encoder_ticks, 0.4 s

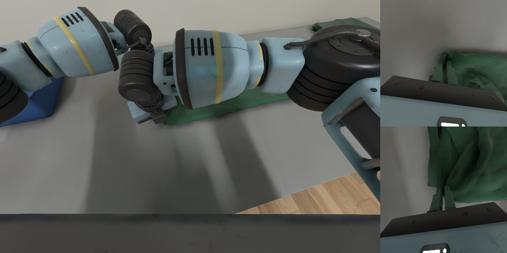R joints 127 -2 -97 89 77 -83 67, 499 95 17, 29 1 -96, 41 -90 11, 7. L joints 122 23 -90 72 -102 75 -120, 683 132 18, 28 -6 -96, 16 -98 11, 7. Torso joints 302. Base. Head 0 56. Camera 216 0 390, 56 0 -83, 0 -100 0
3495,2031,945,3065,2921,1108,2812,7,3433,2311,1025,2862,892,2905,680,7,302,0,0,2048,2049,2685

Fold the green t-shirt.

3502,2035,952,3068,2928,1100,2808,8,3441,2306,1028,2857,897,2914,678,7,302,0,0,2048,2049,2685
